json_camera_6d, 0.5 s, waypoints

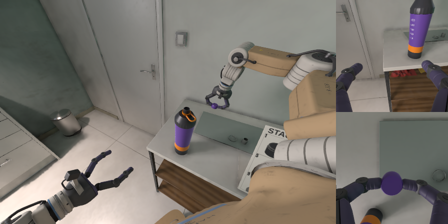R 276 -32 667, -2 61 79, 87 40 -29, 27, tips 0 -22 130, 0 21 130. L -184 181 410, 53 -32 78, 84 34 -42, 103, tips 0 60 146, 0 -60 147. Base. Head -33 39. Camera 575, 0 -78 -63
{"right": {"position": [0.276, -0.032, 0.667], "rotation": [0.491, -0.682, 0.542, 0.871, 0.397, -0.290], "gripper": 0.027, "thumb": [0.000, -0.022, 0.130], "index": [0.000, 0.021, 0.130]}, "left": {"position": [-0.184, 0.181, 0.410], "rotation": [0.132, -0.882, -0.452, 0.838, 0.343, -0.425], "gripper": 0.103, "thumb": [0.000, 0.060, 0.146], "index": [0.000, -0.060, 0.147]}, "base": [0.000, 0.000, 0.000], "head": [-0.568, 0.679]}

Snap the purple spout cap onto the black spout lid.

{"right": {"position": [0.170, -0.109, 0.586], "rotation": [0.120, -0.803, 0.584, 0.985, 0.171, 0.032], "gripper": 0.013, "thumb": [0.000, -0.009, 0.123], "index": [0.000, -0.001, 0.119]}, "left": {"position": [-0.184, 0.181, 0.410], "rotation": [0.132, -0.882, -0.452, 0.838, 0.343, -0.425], "gripper": 0.104, "thumb": [0.000, 0.060, 0.146], "index": [0.000, -0.060, 0.147]}, "base": [0.000, 0.000, 0.000], "head": [-0.568, 0.679]}
